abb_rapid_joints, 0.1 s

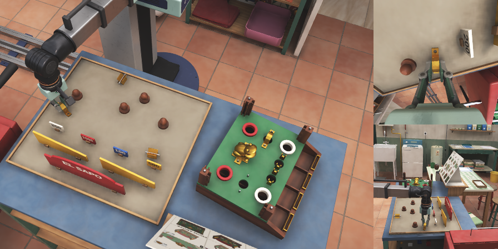R joints 100 91 117 117 0 -91 -81, -66 -685 40, 0 0 -100, -33 -95 0, 15. Torso joints 628. Base. Camera 562 -1203 1147, -16 48 -86, 93 37 4
MoveAbsJ [99.7,90.8,117.0,117.0,0.1,-90.6,-80.7], vmax, fine, tool0;
g_MoveTo 15.2;
Set_torso [627.7];
Set_base [0.0,0.0,0.0];

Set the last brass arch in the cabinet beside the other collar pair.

MoveAbsJ [99.6,91.2,117.1,117.1,0.1,-91.0,-80.3], vmax, fine, tool0;
g_MoveTo 6.1;
